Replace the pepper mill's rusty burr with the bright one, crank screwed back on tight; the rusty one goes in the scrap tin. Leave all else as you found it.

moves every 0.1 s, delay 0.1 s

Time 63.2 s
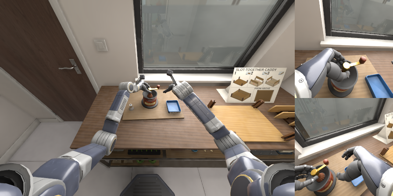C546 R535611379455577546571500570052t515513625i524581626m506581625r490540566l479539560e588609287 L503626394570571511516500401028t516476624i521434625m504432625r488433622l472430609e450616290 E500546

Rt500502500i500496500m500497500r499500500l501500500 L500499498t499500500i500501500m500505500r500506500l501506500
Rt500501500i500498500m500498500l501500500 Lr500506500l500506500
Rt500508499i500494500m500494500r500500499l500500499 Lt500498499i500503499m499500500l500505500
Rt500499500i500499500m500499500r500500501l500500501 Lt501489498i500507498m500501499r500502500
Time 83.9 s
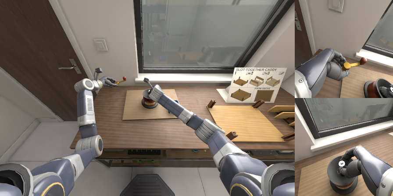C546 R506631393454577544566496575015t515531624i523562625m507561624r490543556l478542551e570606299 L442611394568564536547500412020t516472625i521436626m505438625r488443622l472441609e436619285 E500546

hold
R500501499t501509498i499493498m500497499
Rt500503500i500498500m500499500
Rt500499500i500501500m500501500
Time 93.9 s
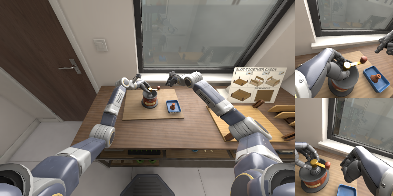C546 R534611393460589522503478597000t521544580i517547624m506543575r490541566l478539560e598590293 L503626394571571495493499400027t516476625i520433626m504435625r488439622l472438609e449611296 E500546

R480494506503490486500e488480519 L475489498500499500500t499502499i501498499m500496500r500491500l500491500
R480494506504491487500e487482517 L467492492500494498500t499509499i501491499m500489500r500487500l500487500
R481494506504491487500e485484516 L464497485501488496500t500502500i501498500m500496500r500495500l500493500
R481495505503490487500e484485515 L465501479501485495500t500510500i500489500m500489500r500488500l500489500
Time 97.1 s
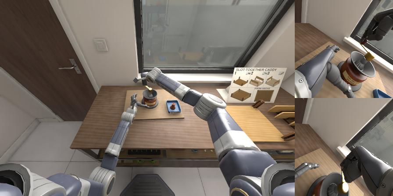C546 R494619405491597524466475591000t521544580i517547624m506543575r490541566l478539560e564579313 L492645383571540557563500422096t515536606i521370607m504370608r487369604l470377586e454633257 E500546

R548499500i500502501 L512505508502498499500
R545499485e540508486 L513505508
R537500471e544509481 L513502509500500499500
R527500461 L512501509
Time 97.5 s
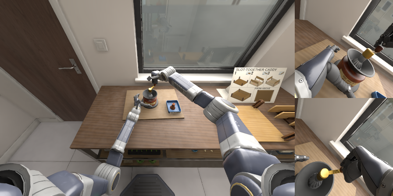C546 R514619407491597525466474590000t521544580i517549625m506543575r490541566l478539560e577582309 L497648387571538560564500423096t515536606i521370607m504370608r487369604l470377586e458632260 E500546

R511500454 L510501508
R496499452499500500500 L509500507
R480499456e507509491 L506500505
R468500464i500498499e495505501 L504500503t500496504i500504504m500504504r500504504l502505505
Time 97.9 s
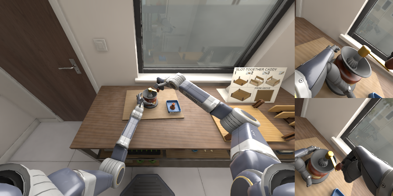C546 R520618388491596525466473590000t521544580i517550625m506543575r490541566l478539560e592588299 L502648391571538559564500423096t515536606i521370607m504370608r487369604l470377586e462629265 E500546

R458500476e481502511 L502500502t500495505i500505504m500505504r500505505l502505506
R453500489e470499518 Li500505504m500505504r500505505l501506506
R453500506i500497499e463494522 Lt500497503i500505504m500505504r500506505l500505505
R457499520e459490522 Lt500498503m500504504r500507505
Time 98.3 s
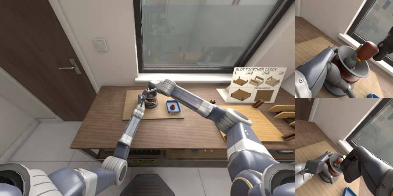C546 R504619378491597524466474591000t521544580i517548624m506543575r490541566l478539560e585589303 L503649393571538559564500423096t515532610i521375611m504374612r488373609l472383592e464628266 E500546

R467499531e461488519 Lt500497503i500504504m500504504r500507505l500504504
R479499539i500499500e465487515 Lt500497502i500505504m500505504r500506504l500505504
R493499539i500499500e473489510 Lt500496502i500505504m500505504r500506504l500505504
R505498534e483491506 Lt500496502i500506504m500505504r500506504l500507505
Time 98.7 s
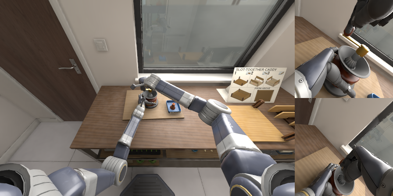C546 R489619391491597523466475591000t521544580i518545624m506543575r490541566l478539560e568584311 L504649393571538559564500423096t515529614i521380615m504379617r488381615l472389597e465628266 E500546

R511499525i499503501e491493504 Lt500496503i500506504m500505504r500505503l500508505
R511499517 Lt500496503i500506504m500506504r500506503
R507499508i499503501 Lt500495502i500506503m500507503r500506503
Ri499503501 Lt500495503i500507504m500507503r500505503
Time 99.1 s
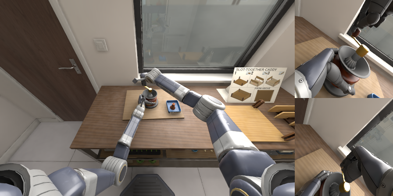C546 R492619403491597524466475591000t521544580i517546624m506543575r490541566l478539560e563581313 L503649393571538559564500423096t515524617i521387620m504386622r488388619l472398603e465628266 E500546

Ri500502500 Lt500495502i500502501m500506502r500504502
R500499499 Lt500496503m500505502r500505501l500496498
Ri499500500 Lt500494503m500504501r500505500
R501499500i500497499 Lt500499500m500504500r500505500
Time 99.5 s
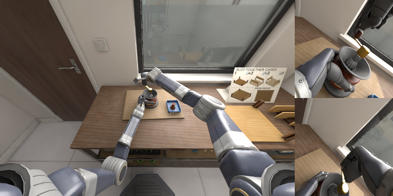C546 R492619403491597524466474591000t521544580i517548624m506543575r490541566l478539560e564581313 L503648393571537560565500424096t515519620i521389622m504394625r488394622l472398604e465629266 E500546

R507499505 Lm500505500r500499500
R513499511i500498500 Lt500485505i500510504m500503501r500502501l500501500
R523499513i500499500 Lt500474507i500515505m500505501r500503501
R532499511 Lt501464507i500519505m500508501
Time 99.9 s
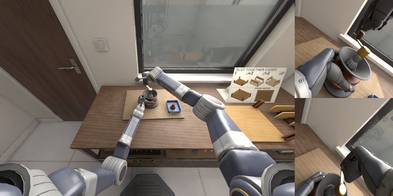C546 R495619406491597524466474591000t521544580i518546624m506543575r490541566l478539560e564580313 L503648393571537560565500424096t515519620i521391623m504396625r488396622l472395602e465628266 E500546

R542500502i500502501 Lm500509501l500498499
R546500491e537507488 Lt501467505m500510501r500505501
R542500477e543510482 Lt500468505m500511501
R533500464e543514477
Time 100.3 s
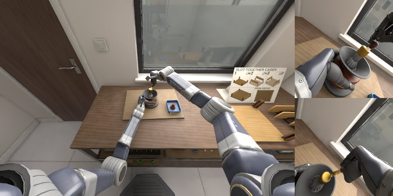C546 R512619408491597524466474591000t521544580i518547624m506543575r490541566l478539560e575582310 L503648393571537559564500423096t515515622i521393623m504395625r488396622l471394601e465629266 E500546

R518500455e536515476
R502500451i499501500e526515478
R484500453e511513486
R470500459e497510497 Lt499470505m500512501r500507501
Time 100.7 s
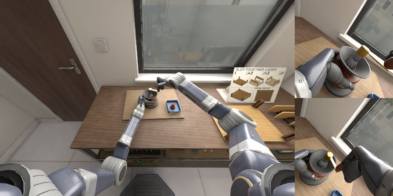C546 R521619390491596525467473590000t521544580i517548625m506543575r490541566l478539560e591589300 L503649393571538559564500423096t515515622i521393623m504394625r488395622l472394601e464629266 E500546

R459500473i499503501e482505509
R452500488i499503501e471499518
R451500505i499503501e463493522
R455499520e459489523
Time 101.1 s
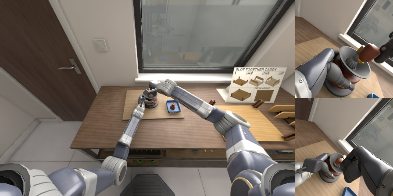C546 R504619378491597524466474591000t521544580i517549625m506543575r490541566l478539560e585592302 L503648393571537560564500423096t515515622i521393623m504395625r488396621l472394601e464629266 E500546

R466499533e460485521
R479499542i500499500e463484517
R497499547e472484512
R514499547i500499500
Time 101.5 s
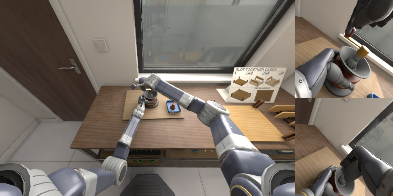C546 R489619391491597523466475591000t521544580i517549625m506543575r490541566l478539560e568586311 L504648393571537559564500423096t515515622i521393623m504395625r488396621l472394601e465629266 E500546

R531499539 Lt498470504i500515504m500512501r501508502
R542499528 L500501499
R549499513 L500502499
R550499497e535507490 L500503500
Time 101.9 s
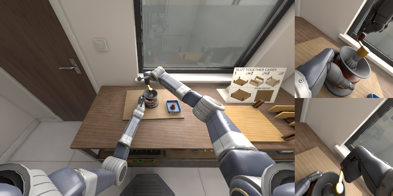C546 R500619408491597523466475591000t521544580i517547624m506543575r490541566l478539560e565582313 L504649393571537559564500423096t515514622i521393623m505394625r488396622l472394601e465629266 E500546

R543500483e540509485 Lt497472504m499514501r500508502
R532500475 L500504500
R520500473i500502501
R511500475 L499504499
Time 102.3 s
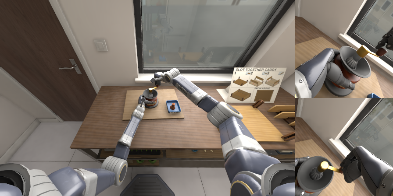C546 R518619403491597524466474590000t521544580i517547624m506543575r490541566l478539560e581586307 L503649393571537560564500423096t516514622i521392623m505394625r488395622l472394601e465628267 E500546

R505500477
R502501478i500497499 Lt496473504
R499501478i501491497
R497500479i501487496e507503494
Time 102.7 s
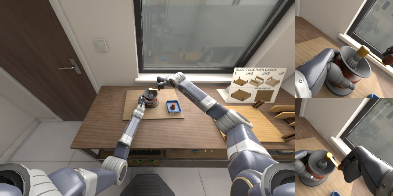C546 R522619393491596525467473590000t521544580i516559627m506543575r490541566l478539560e589591300 L504649393571537559564500423096t516514622i522393623m505394625r488396622l472394601e465628266 E500546

R495500481i502483496
R494500483i503480495 Lt495474504m500514501
R492500485i503479494
R491500487i504478494
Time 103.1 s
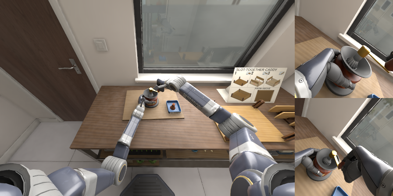C546 R521619387491596525467474591000t521544580i515562628m506543575r490541566l478539560e591593297 L504649393572537559564500423096t516514622i522394624m505394625r488397622l472394601e464628266 E500546

R492501489i503483494
R496501492
Lt494473504i499511503m500510501
R497500495i503483494
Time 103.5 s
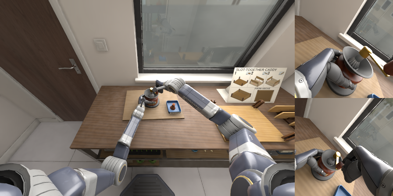C546 R519619384491597525467474591000t521544580i516554626m506543575r490541566l478539560e591594297 L504649393572537559564499423096t516514622i522396625m505397626r488399623l472394601e464629266 E500546

R497500496i503481493
hold
hold
Ri499483493 Lt494472504i499508502r501502500
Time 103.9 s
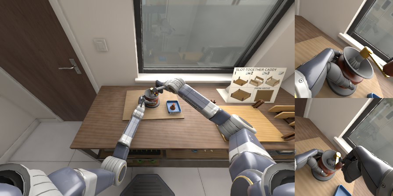C546 R519619384491597525467474591000t521544580i521551626m506543575r490541566l478539560e591594297 L504649392572537559564499423096t516514622i522398625m505399626r488401623l472394601e464629266 E500546

R498500496
R507500501i500484493 L497501501
R516498507 L497499501t495479504i499506502m500506501r500501500
R513493508i503488494 L497498501t499493502i500502501m500502500
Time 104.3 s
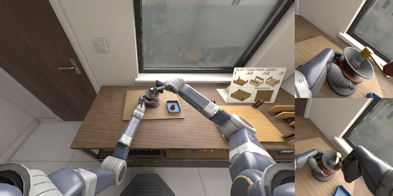C546 R520619384491597524467474591000t521544580i518543623m506543575r490541566l478539560e591594297 L504649392572537558563499423096t515514622i521398625m505399626r489402623l472394601e464629266 E500546

R507488506i499503501 L497498501t501501500i501500500m500499500r500499500l500499499
R502479502500501500500i499507503e502487506 Lt501502499i501498499m500498500r500497500l500498498
R502472498500503502500i499507503e504486505 Lt501502500i500496499m500496500r500495500l500496497
R506478491500507506500i499504502 Lt500502499i500495498m500495499r500495499l500495497
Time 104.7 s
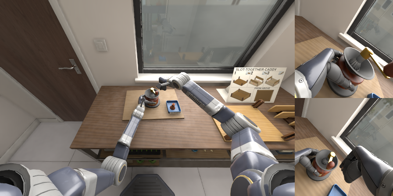C546 R524614387491597524467474591000t521544580i518542622m506543575r490541566l478539560e593590298 L503649393571538559564499423096t515518621i522398625m505398626r489401623l472394600e464629266 E500546

R512490486500511509500i499503501 Lt500506496i500489494m500487494r499487494l500489491
R514496484500514510500 Lt500513491i500482488m499480487r499483491l498486487
R514497483500514510500 L498498498t501518486i499480486m499479485r499476484
R514497483500514511500 L488496491t498512489i499484488
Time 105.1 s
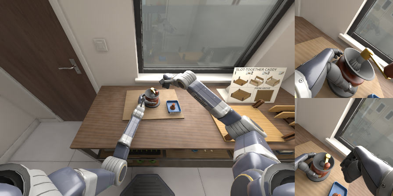C546 R528608382483595526485471595000t521544580i517546624m506543575r490541566l478539560e596593293 L503649393571538559564500423096t515525617i522387620m505385621r488388618l471383593e464629266 E500546

R515496484500514511500 L477493482t500506493i500491493m500492493l499496495
R514496483500514510500e503515484 L469488473500499501500t499501498r500496496
R513497483500514510500e502514484 L467484468499499501500r500498498
R514498483500514511500e499515484 L469478467498499502500
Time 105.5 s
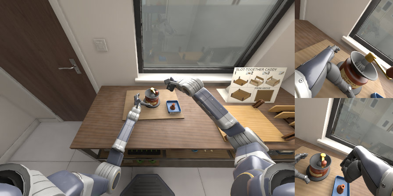C546 R535606375473591531511471595000t521544580i517546624m506543575r490541566l478539560e598601285 L494646386570538560565500424096t515537606i521371608m504370609r487371606l469375584e456632259 E500546

R514498484500514511500 L472472468496499504500
R514497484499514510500 L474468469495498505500
R514497484499514510500 L475467469495498506500
R514498483500514511500 L474467469495498506500
